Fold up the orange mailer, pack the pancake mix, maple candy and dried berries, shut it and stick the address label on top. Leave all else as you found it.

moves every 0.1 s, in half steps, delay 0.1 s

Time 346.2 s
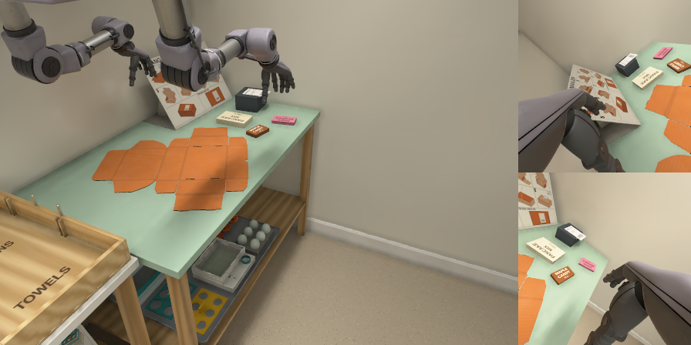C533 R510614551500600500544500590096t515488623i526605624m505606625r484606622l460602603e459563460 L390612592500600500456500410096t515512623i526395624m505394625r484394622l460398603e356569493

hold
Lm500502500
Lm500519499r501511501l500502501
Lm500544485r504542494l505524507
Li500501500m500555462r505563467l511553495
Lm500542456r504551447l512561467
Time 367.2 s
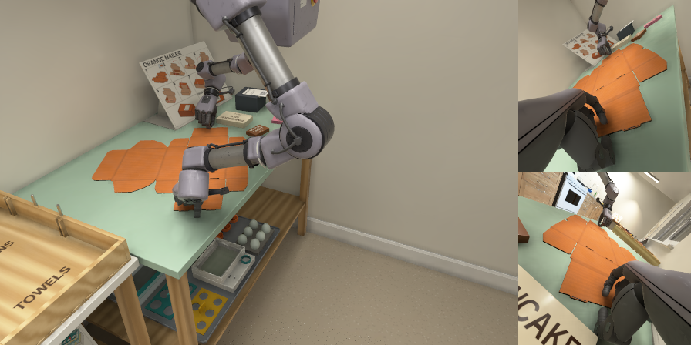C533 R446673610495599484473483405009t516530608i522563609m505544574r489540566l473537560e500590593 L451673471494598517534518408009t516471608i522436609m505456575r489460566l473462559e524585421

hold
R501502496t499499501 L500502503
R501500493 L501502508
R501500487 L501500511
R502500486 L499500513
R501500487t500500501 L499500510
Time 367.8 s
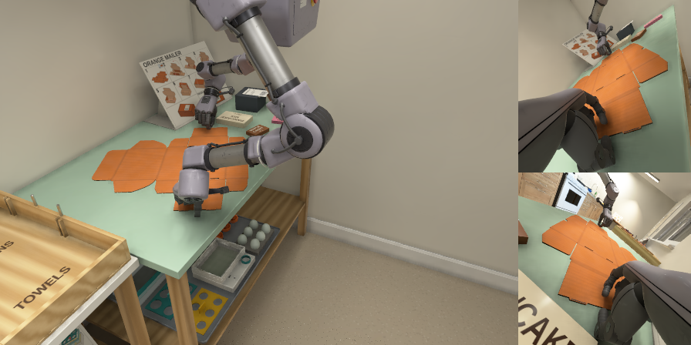C533 R446673608495599484473483405010t515529608i522563609m505544574r489540566l473537560e502592592 L451673473494598517534518408009t516471608i522436609m505456575r489460566l473462559e524585423

L499500507
R504502493 L497500500t500499500
R512502481500504500500t500502500 L491500486500504500500t500498500
R522502469500508500500t501503500 L484502473500508500500t500497500
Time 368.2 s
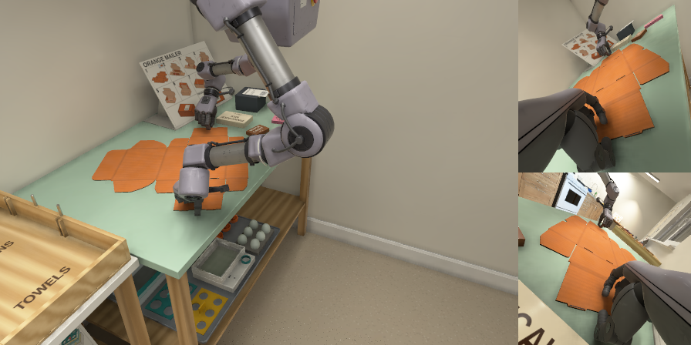C533 R446673607495599484473483405012t514527609i522563609m505544574r489540566l473537560e505593590 L451673473494598517534518408011t515473609i522436609m505456575r489460566l473462559e524586423

R531502458500510500500 L481502462500510500500
R537502455497512500500t502505499 L479504460500512500500t501497499
R544500451497516500500 L476504458500514500500
R551500446497518500500t503506498 L475506456500516500500
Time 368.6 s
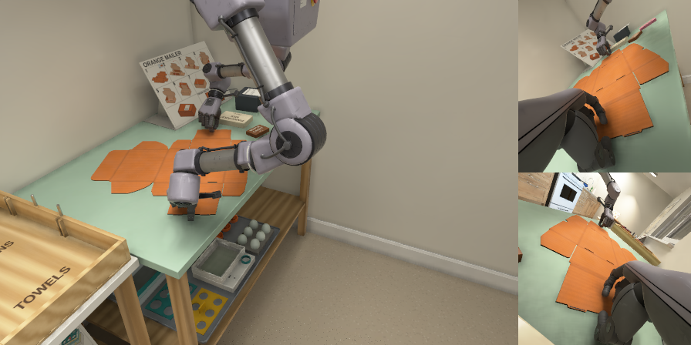C533 R452673600494599485466484408012t514526610i522563609m505544574r489540566l473537560e521596586 L446673466495598517526517405009t515471608i522436609m505456575r489460566l473462559e515586412

R556500443499518501500 L476506458500516500500t500498500
R556500446499518501500t503508497 L477504463501518501500
R561502447499518501500t503508497 L478504467501518501500
R563502447497518500500t503509496 L478506470500518500500t501498501
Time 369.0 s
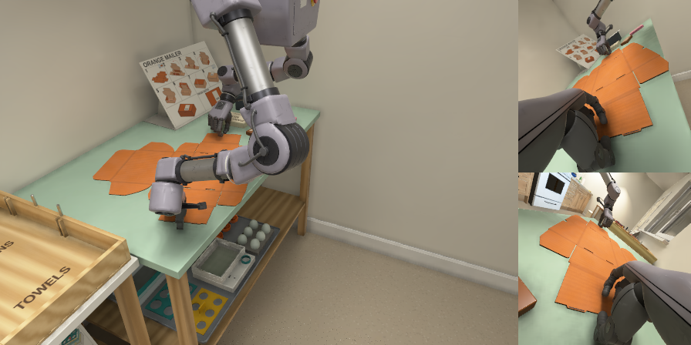C533 R464673589492599486454484413013t514526610i522563609m505544574r489540566l473537560e541595581 L442673457497598517514517403009t515471607i522436609m505456575r489460566l473462559e505584402

R566502449497520500500t503510496 L482506476500518500500t501498501
R567502452497520500500 L483504483500518500500t501498502
R568500453499520501500t504510496 L485504487501518499500
R565502456499518501500t504510496 L488504492501518499500
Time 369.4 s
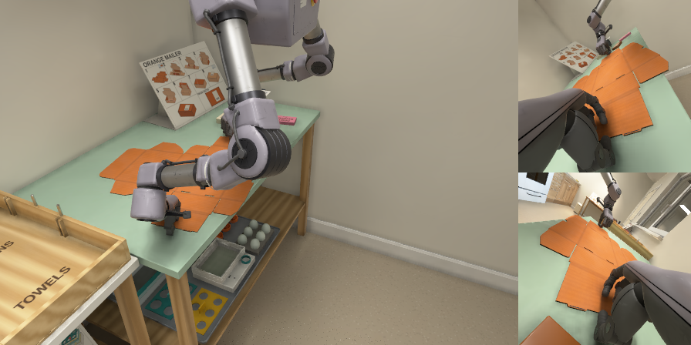C533 R477673580491599487443484419012t515527609i522563609m505544574r489540566l473537560e558590577 L438673452499599517502517401009t515471608i522436609m505456575r489460566l473462559e497584398

R563502459499518501500t504511496 L491504495501518501500
R557502463499516501500 L493504499501516501500
R552502466499514501500 L496502502501514499500
R546502469497514500500t503511497 L496502504501512499500t501496500
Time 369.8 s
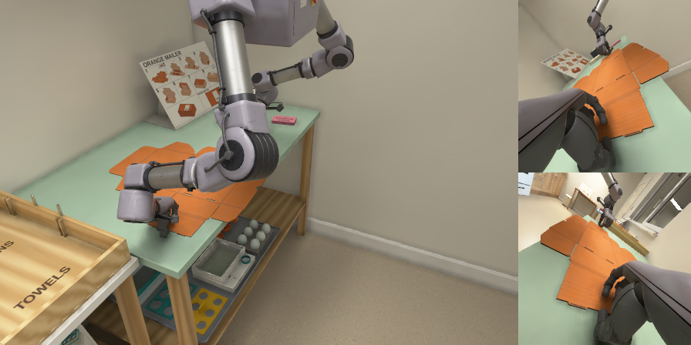C533 R490673573488599488434483426010t515528608i522563609m505544574r489540566l473537560e571582573 L436673451501599517490517402011t515472609i522436609m505456575r489460566l473462559e493586398

R538502475497512500500t503510497 L498502506503510500500
R527502481500508500500 L500502506503506500500t501493499
R513502488
Lt502492498
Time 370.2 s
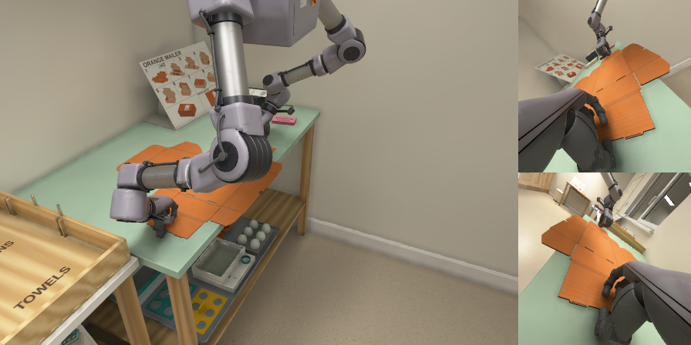C533 R497673570488599489430484431008t516531608i522564609m505544574r489540566l473537560e576579571 L435673451503599517483517403013t515474610i522436609m505456575r489460566l473462559e491586399

Rt503507498 L503504505500500500500t502491498
Lt502490497
hold
Rt503506498 Lt503490497
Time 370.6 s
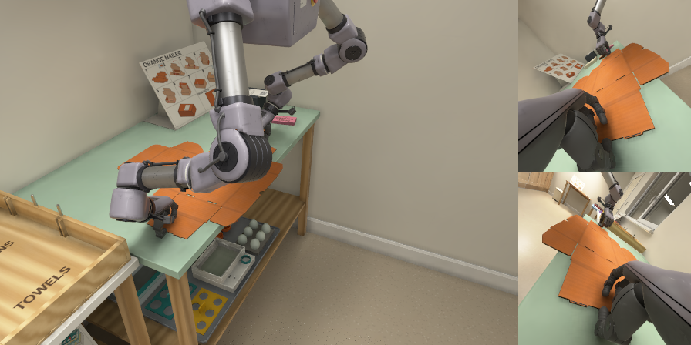C533 R497673569488599489430484431008t516531608i522564609m505544574r489540566l473537560e576579571 L435673450502599516483516403012t514473610i522436609m505456575r489460566l473462559e491586399

R500500494 L502502507t503489497
R500496494499502501500 L503498508503500500500t503489496
R498488496497502503500t503506498 L505492507506500500500t503489496
R497482497496502504500 L505484507507500498500t503488495
R497478495493500505500 L505478507508498497500
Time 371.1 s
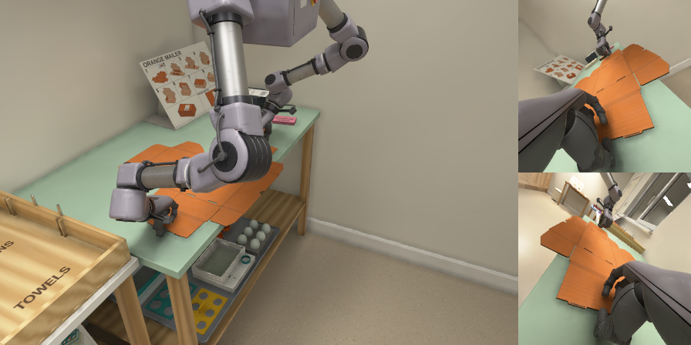C533 R498671569487598488429482432010t516529609i522564609m505544574r489540566l473537560e578577573 L435671451503598518483519403011t515472609i522436609m505456575r489460566l473462559e491586397

R495476493492500506500 L505476510510498498500t504488495
R494472492491500510500t502508497 L506474511513500498500
R495472490489502512500t502510496 L506474511517500496500
R494472489489502512500 L508474512517498496500
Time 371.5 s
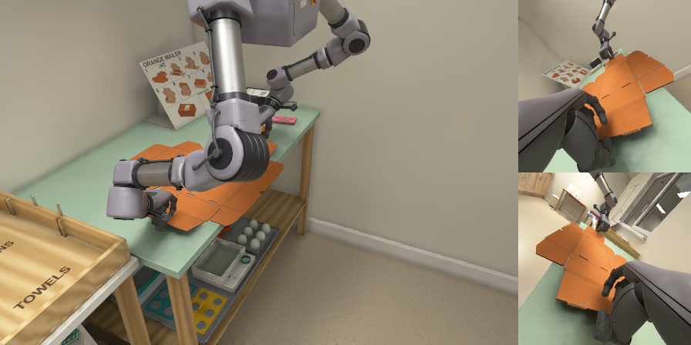C533 R497666568481597482431474433012t516527609i522564609m505544574r489540566l473537560e579572578 L435666452504597526483526405009t515471608i522436609m505456575r489460566l473462559e489582393

R491474486488502511500 L511474515515498498500
R491474484489500509500t502510497 L512476519514500496500
R489476479t502510498 L514478520507500498500
R486480477504500496500 L516482525494500500500t502495500
